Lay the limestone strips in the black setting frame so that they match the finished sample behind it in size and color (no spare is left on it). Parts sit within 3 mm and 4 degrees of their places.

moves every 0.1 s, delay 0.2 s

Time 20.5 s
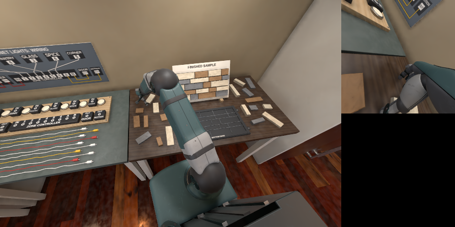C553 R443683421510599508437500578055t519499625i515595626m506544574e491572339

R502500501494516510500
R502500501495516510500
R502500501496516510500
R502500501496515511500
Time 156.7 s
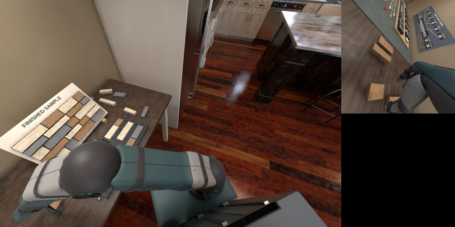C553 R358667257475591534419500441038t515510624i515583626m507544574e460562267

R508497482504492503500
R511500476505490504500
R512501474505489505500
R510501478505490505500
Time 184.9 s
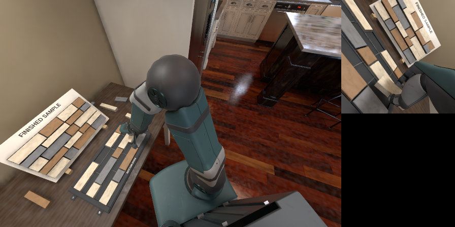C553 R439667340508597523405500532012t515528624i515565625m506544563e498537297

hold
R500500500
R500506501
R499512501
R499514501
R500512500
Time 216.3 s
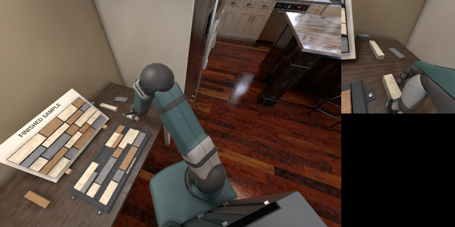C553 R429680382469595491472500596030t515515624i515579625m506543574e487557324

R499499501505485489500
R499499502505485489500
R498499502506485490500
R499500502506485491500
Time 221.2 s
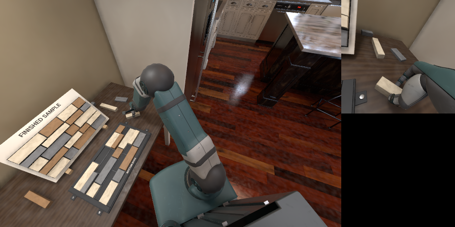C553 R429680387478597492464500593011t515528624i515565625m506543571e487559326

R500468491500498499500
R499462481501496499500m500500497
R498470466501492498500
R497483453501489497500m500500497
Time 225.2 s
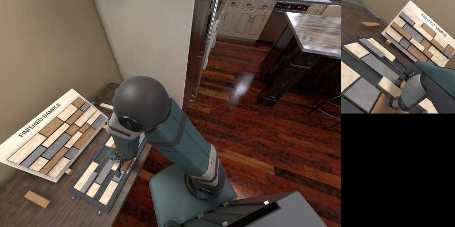C553 R425676303497600494408500540021t515521624i516572626m507543568e484542289

hold
Rt500501500
Rm500500501
R500498500
R500490500
R500481499t499494500i500505500
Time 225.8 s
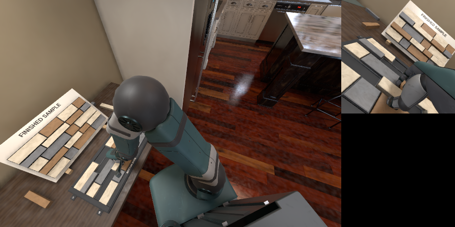C553 R425676303497600494408500540021t515521624i515573626m507543574e484542289

R497474495500498500500t499491500i500509500
R492472489501495499500t500492500
R483480478503489499500
R475491467504484499500
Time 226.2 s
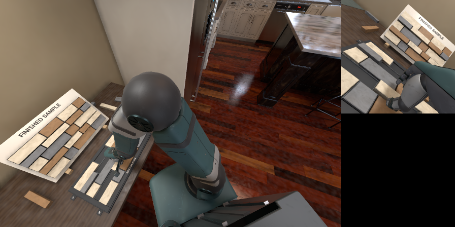C553 R424670302497600494408500539028t515517624i515577626m507543574e490538287

R470498461504482499500
R469499458504482499500
R470499456505482500500
R469500454505482500500
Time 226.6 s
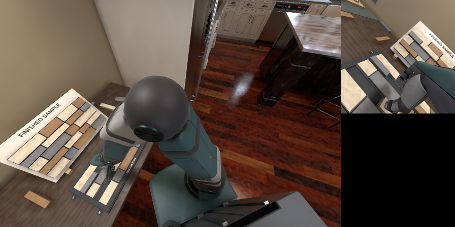C553 R415664291500600499402500519034t515513624i515581626m507543574e491537282

R467500453505482500500
R467500452505482501500
R467500452505482502500
R467500451505482502500
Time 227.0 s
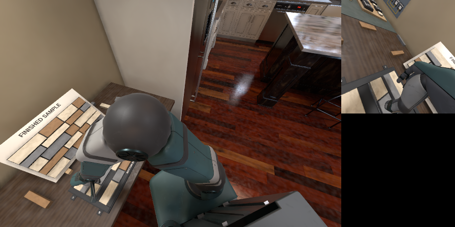C553 R402664274500600506400500493034t515513624i515581626m507543574e483541276

R467500451505483502500
R467501452505484502500
R468501452505484503500
R468500452505484503500
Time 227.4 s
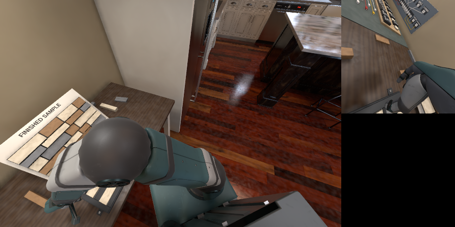C553 R388664255496599514405500468034t515513624i515581626m507543574e476546268

R468500453505485504500
R468500453505485504500
R469501453505486505500
R469500453505486505500
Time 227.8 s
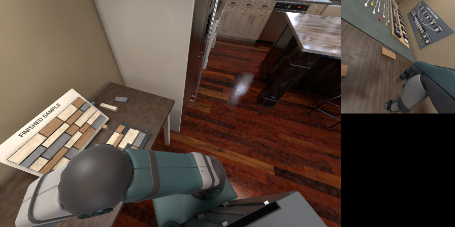C553 R374664236488597520415501448035t515513624i515581626m507543574e468555260

R469500454505486506500
R469501454505487506500
R470501456505488506500
R472501460504489506500
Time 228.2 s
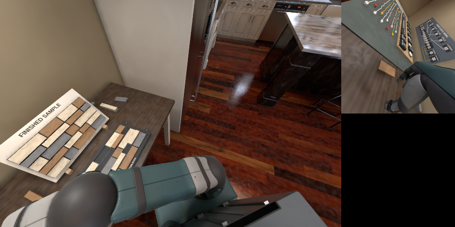C553 R360664217478594525427501431035t515513624i515581626m507543574e461566252

R480504471503492505500
R489507483501495504500
R496505493
R499502498
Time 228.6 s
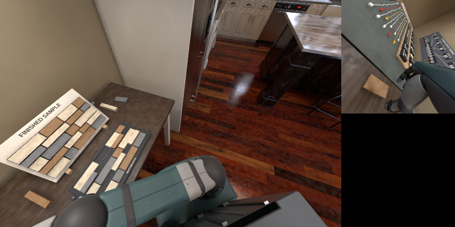C553 R348665202468591526439501421035t515513624i515581626m507543574e455580245

R500501500500500500500
hold
hold
R500511500
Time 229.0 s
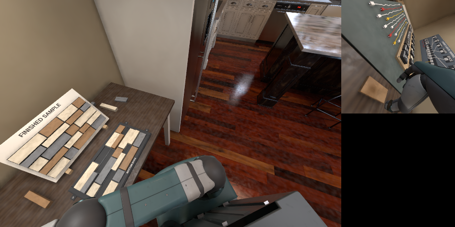C553 R347666200465590526440500420035t515513624i515581626m507543574e454583243

R500523501499501500500
R500529501499502499500
R500527501
R500523500
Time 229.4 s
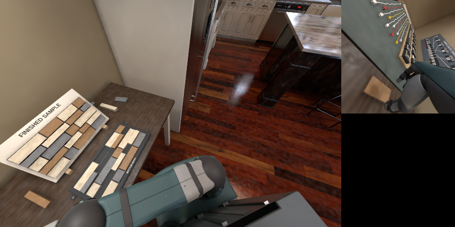C553 R347671200466590526440500420035t515513624i515581626m507543574e453585243

R500518500499501500500
R500511500497504497500
R499504500495508494500
R498500501493512492500
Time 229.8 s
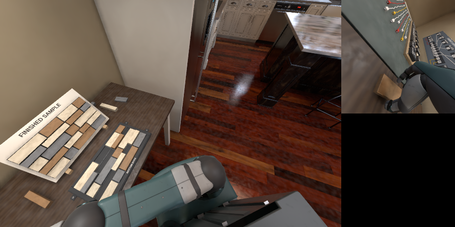C553 R347681200467591525438500421035t515513624i515581626m507543574e452592243

R498499501491514492500
R498499501491515492500
R499500501491515492500
R499499502491515493500
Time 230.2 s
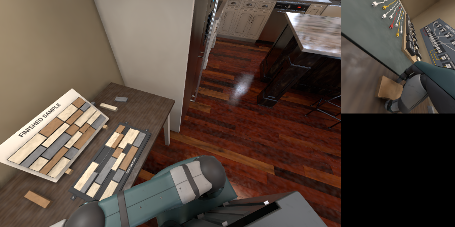C553 R347682200480596520427499432035t515513624i515581626m507543574e450595243

R499499502490516494500
R499499502490516495500
R499500502490516495500
R499500503490516495500
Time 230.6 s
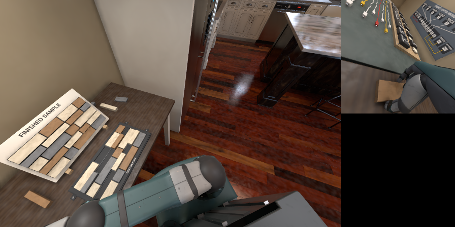C553 R347682200494599509413500450035t515512624i515582626m507543574e449598244

R499500503489516496500
R499499502489516497500i500499499
R500500502489515498500
R500500503489515499500
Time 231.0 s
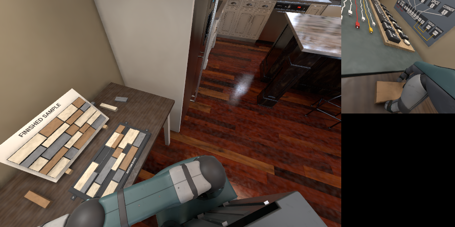C553 R347682200502600494404500471035t515512624i515582626m507543574e449598245

R501500503488515499500
R501500503488515499500
R501500503488514500500
R501500502492509500500i500499501
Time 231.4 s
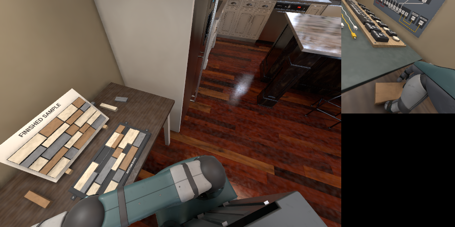C553 R346682200501597477400499493036t515512624i515581625m507543574e449594246

R501500501498503500500
R500500500505495500500
R499500499510489500500t500501500
R499499498512486500500
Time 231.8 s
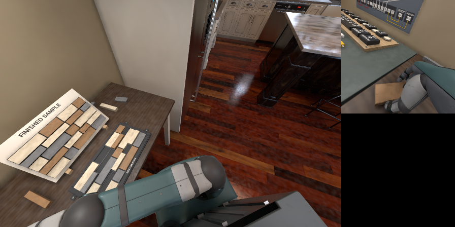C553 R347682201497594466400500507036t515512624i515582626m507543574e450592247

R500499497512485501500
R500499497512484502500
R500500498512484502500
R500499498511484503500t500501500i500499500m500500499
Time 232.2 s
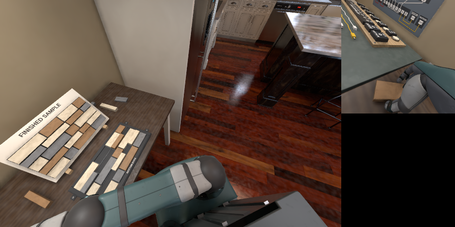C553 R347682201502598481401500488034t515512624i515581626m507543574e449595246

R501499497511484504500t501500500i500500499m499500500
R502500497511484504500t500501500i500499500
R501500498510485504500m500500501
R501500499509487504500
